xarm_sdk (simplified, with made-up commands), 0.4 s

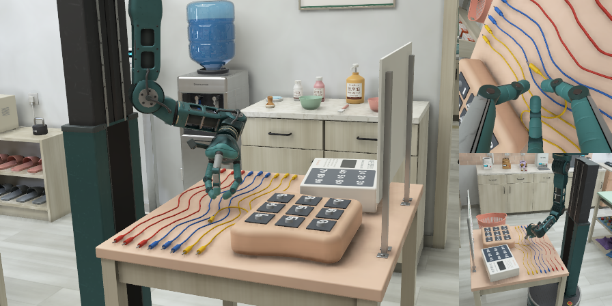R 275 -61 63, 9 -57 -82, -13 81 -58, 20, tips 0 -19 152, 16 9 153, -16 9 153. Base. Camera 912 -1449 552, -39 89 -24, 92 39 -4
arm.set_servo_cartesian([274.7, -61.2, 63.1, -144.7, 0.1, -170.7])
arm.set_gripper_position(118)
arm.move_thumb(0.0, -18.8, 152.3)
arm.move_index(16.0, 9.2, 152.8)
arm.move_middle(-15.9, 9.2, 152.7)
base.move(0.0, 0.0, 0.0)

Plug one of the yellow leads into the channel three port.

arm.set_servo_cartesian([273.5, -101.9, 35.4, -131.6, -0.1, -171.4])
arm.move_thumb(0.0, -19.1, 151.9)
arm.move_index(15.6, 8.9, 152.2)
arm.move_middle(-15.5, 9.2, 152.5)
